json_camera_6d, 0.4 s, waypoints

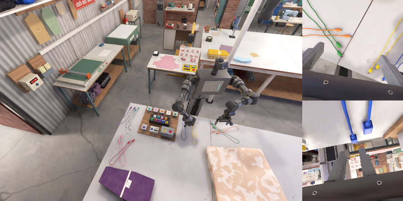R 465 215 1750, 13 -21 97, -99 -11 11, 26. L 752 254 1422, 1 66 75, -100 1 1, 110. Base. Camera 2391, -1 -66 -75
{"right": {"position": [0.465, 0.215, 1.750], "rotation": [-0.085, 0.972, 0.220, -0.987, -0.112, 0.113], "gripper": 0.026}, "left": {"position": [0.752, 0.254, 1.422], "rotation": [-0.002, 0.751, -0.660, -1.000, 0.005, 0.008], "gripper": 0.110}, "base": [0.000, 0.000, 0.000]}

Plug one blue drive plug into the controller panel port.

{"right": {"position": [0.463, 0.215, 1.791], "rotation": [-0.099, 0.968, 0.230, -0.984, -0.129, 0.120], "gripper": 0.026}, "left": {"position": [0.752, 0.254, 1.422], "rotation": [-0.002, 0.751, -0.660, -1.000, 0.005, 0.008], "gripper": 0.110}, "base": [0.000, 0.000, 0.000]}
